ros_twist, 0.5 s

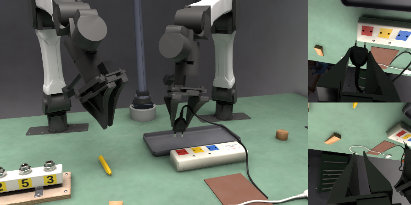R 379 -139 143, 35 42 -84, -74 67 3, 15. L 346 44 116, 30 -10 -95, 6 99 -9, 34. Camera 964 -137 385, -93 17 -32, 18 98 0

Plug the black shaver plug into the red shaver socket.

right_twist: {linear: {x: 0.000, y: 0.000, z: 0.000}, angular: {x: 0.00, y: 0.00, z: 0.00}}
right_gripper: {position: 0.015}
left_twist: {linear: {x: -0.011, y: 0.004, z: -0.044}, angular: {x: 0.11, y: -0.26, z: 0.38}}
left_gripper: {position: 0.024}
